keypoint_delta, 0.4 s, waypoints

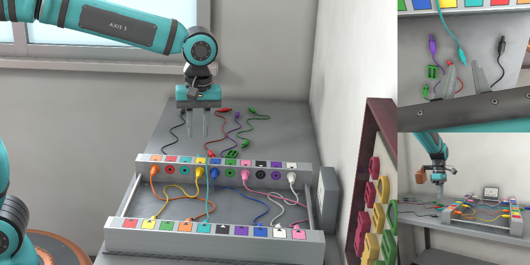R 1 562 1245, 0 100 -1, -100 0 -7, 27. Camera 651, 0 41 91, 100 0 0

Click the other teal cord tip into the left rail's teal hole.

R499507527501499503501499503
